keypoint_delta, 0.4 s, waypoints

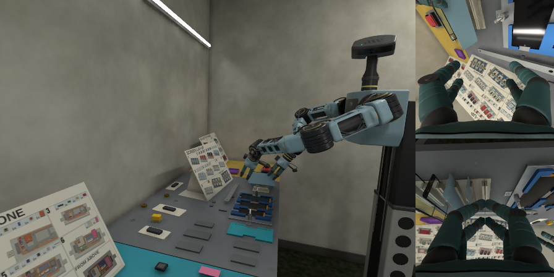R 397 417 1316, -54 83 15, -31 -3 -95, 0, tips 19 -5 131, 19 7 130, -19 6 131, -19 -6 131. L 231 349 1210, -6 69 72, -46 62 -63, 82, tips 18 49 131, 19 -49 131, -19 -49 131, -19 49 131. Base. Camera 521, 0 15 99, 100 -2 0

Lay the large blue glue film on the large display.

R479450501485496453486486454t500507497i500489495m500489494r500511495 L500500500498503497502497503t500500500m500500500r500500500 B500500500
